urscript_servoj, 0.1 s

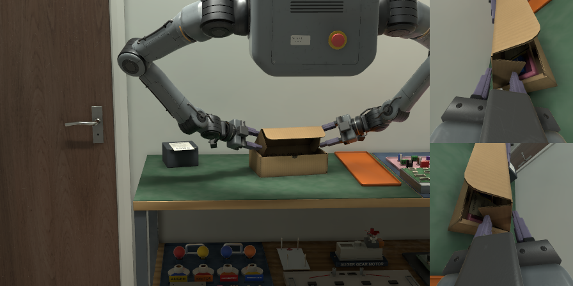R joints 68 49 -124 86 20 31 1, 487 -134 120, 23 91 -35, 54 18 82, 47. L joints 59 51 -121 101 28 5 -3, 451 99 119, 49 -80 -34, -57 0 -82, 42. Torso joints 766. Base. Camera -1670 285 610, 97 -2 -23, -2 -100 0
servoj([1.1807, 0.8476, -2.1704, 1.4971, 0.3466, 0.5374, 0.0192]) # right
rq_move(127) # right
servoj([1.0349, 0.8966, -2.1174, 1.7648, 0.4871, 0.0840, -0.0501]) # left
rq_move(141) # left
set_torso([0.766])
set_base([0.000, 0.000, 0.0000])

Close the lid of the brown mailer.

servoj([1.1629, 0.8459, -2.1665, 1.4890, 0.3700, 0.5392, -0.0004]) # right
rq_move(128) # right
servoj([0.9788, 0.8697, -2.1195, 1.7265, 0.5698, 0.0884, -0.1466]) # left
rq_move(143) # left
set_base([0.000, 0.000, -0.0002])
